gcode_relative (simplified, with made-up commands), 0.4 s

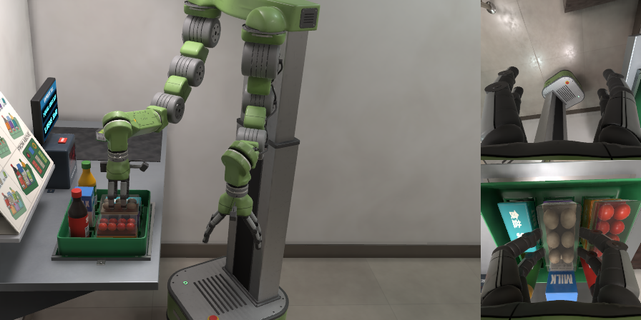R 528 138 110, 0 0 -100, 43 90 0, 51, tips 18 -34 146, 18 33 146, -18 33 146, -18 -34 146. L 322 488 126, 0 0 -100, 79 -62 0, 126, tips 18 74 147, 18 -74 147, -18 -74 147, -18 74 147. Base. Camera 1003 1507 968, -50 -75 -44, -85 52 8

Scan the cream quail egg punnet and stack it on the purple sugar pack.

T1 G91 G1 X1.2 Y2.0 Z-8.7 A0.1 B-0.1 C0.0 S36.3
